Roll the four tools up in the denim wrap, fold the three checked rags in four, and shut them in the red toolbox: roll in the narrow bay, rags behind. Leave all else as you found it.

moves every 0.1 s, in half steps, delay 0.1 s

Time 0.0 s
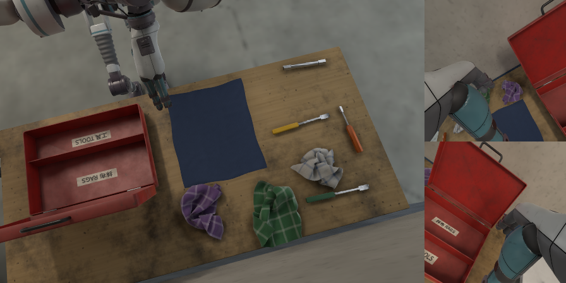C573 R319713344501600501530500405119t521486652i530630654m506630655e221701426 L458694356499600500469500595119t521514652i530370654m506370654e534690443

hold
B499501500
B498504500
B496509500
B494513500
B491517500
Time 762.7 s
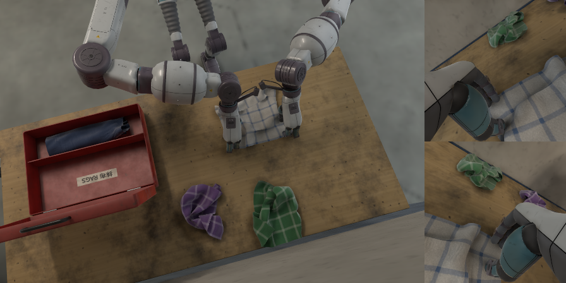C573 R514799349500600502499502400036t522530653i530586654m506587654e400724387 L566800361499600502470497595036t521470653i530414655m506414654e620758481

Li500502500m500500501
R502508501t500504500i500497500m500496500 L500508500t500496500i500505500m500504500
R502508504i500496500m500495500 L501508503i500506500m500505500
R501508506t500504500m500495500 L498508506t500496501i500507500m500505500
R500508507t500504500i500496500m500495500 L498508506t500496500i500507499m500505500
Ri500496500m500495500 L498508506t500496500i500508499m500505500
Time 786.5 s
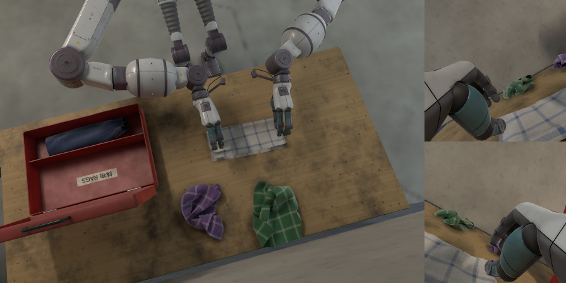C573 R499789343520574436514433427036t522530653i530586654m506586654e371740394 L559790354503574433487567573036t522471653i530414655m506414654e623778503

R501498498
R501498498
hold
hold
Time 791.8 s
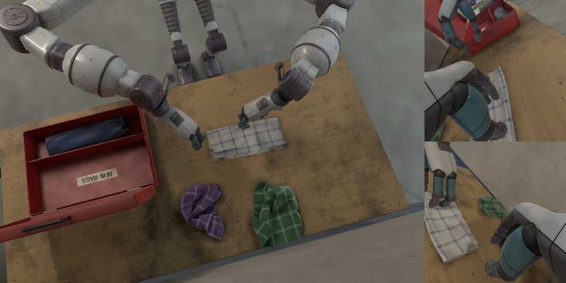C573 R476771341513598488573482434036t521530653i530586654m506586655e345708412 L533787363500600500592500538049t521477653i530407655m506407654e612754466

L465534491501526498500
L476532493501518498500
L485530497500510500500e486508488
L493528500500504500500
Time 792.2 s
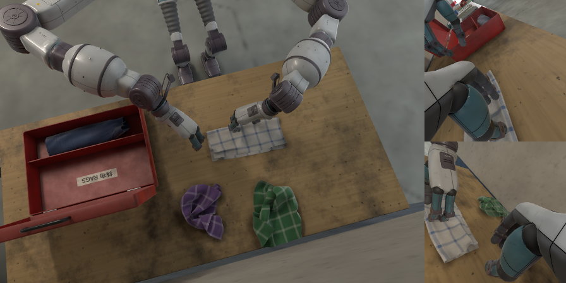C573 R476771341513598488573482434036t521530653i530586654m506586655e345708412 L526794361501600500597499523049t521477653i530407655m506407654e605758459

L497522501
L498516499
L498508499
L498504499
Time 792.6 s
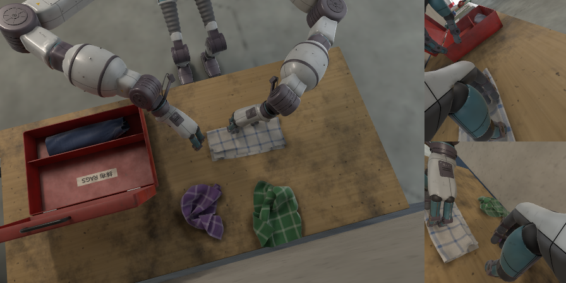C573 R476771341513598488573482434036t521530653i530586654m506586655e345707412 L526798361501600500598499522049t521477653i530407655m506407654e604759459

hold
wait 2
L500502500
L499504502499502502500
L499508502
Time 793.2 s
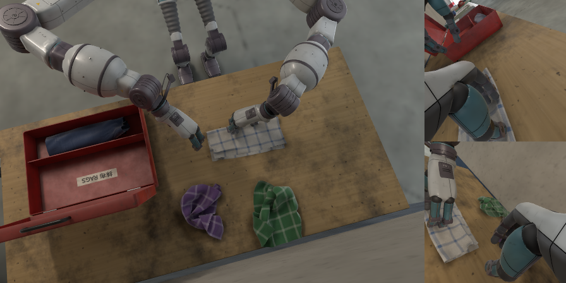C573 R476771341513598488573482434036t521530653i530586654m506586655e345707412 L525799361501600500598499522049t521477653i530407655m506407654e604760459

L501510503
L500510500
L500500500
hold
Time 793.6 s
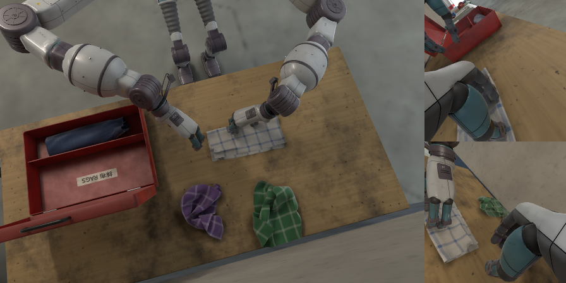C573 R476771341513598488573482434036t521530653i530586654m506586655e345707412 L525800361500600500598500521049t521477653i530407655m506407654e604761459

Li500499500
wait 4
L500502500
L500504500
L500506500
L501508498
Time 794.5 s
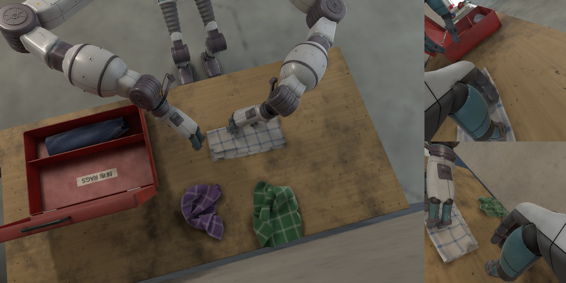C573 R476771341513598488573482434036t521530653i530586654m506586655e345707412 L525800361500600500598500521050t521477653i530407655m506407654e604761459

hold
L500506500t500501500
hold
Lm500499500
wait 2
Lt500498500i500503500m500502500
Lt500495500i500505500m500505500
hold
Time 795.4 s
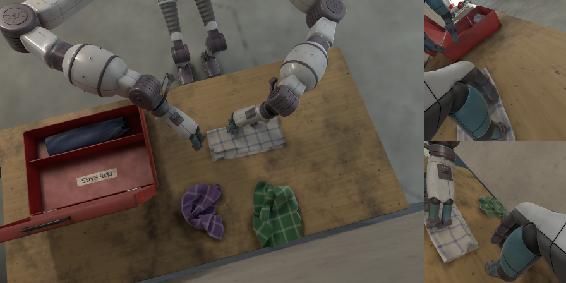C573 R476771341513598488573482434036t521530653i530586654m506586655e345707412 L525800361500600500598500521049t521477653i530408655m506407654e604761459

Lt500495500i500505500m500505500
Lt500495500i500505500m500505500
L501508498i500505500m500505500
Lt500495500i500505500m500505500
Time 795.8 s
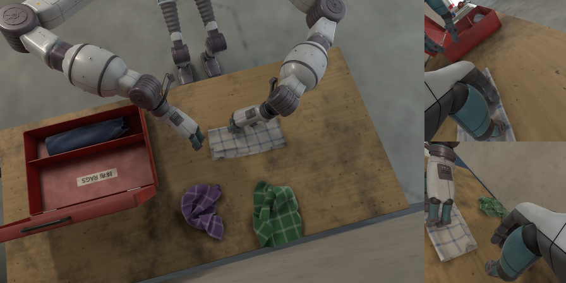C573 R476771341513598488573482434036t521530653i530586654m506586655e345707412 L525800361500600500598500521039t521473653i530414655m506414654e604761459

L500506500t500495500i500505500m500505500
Lt500495500i500505500m500505500
Lt501494500i500506500m500505500
Lt501494500i500506500m500505500
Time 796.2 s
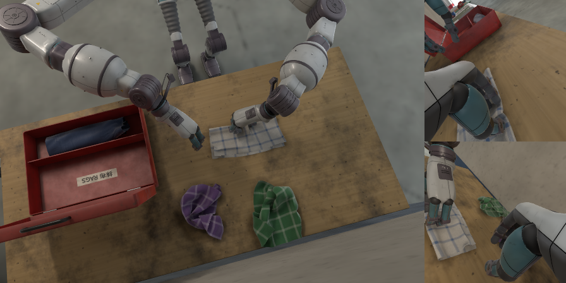C573 R476771341513598488573482434036t521530653i530586654m506586655e345707412 L525800361500600500598500521029t521469654i530419655m506420654e604761459

Lt501494500i500506500m500505500
Lt500494500i500506500m500505500
Lt500493500i500506500m500505500
Lt500493500i500506500m500505500
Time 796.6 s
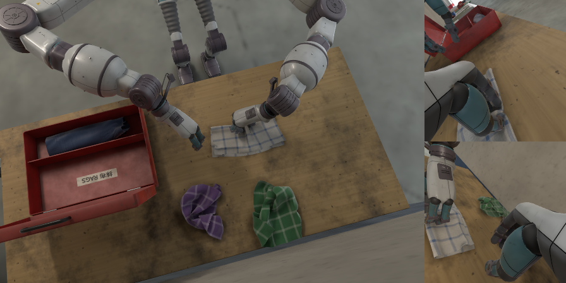C573 R476771341513598488573482434036t521530653i530586654m506586655e345707412 L525800361500600500598500521016t521463654i530427655m506426655e604761459

Lt501493500i500507500m500505500
Lt501492499i500507499m500505500
Lt501496499i500508499m500506500
Li500504499m500506500
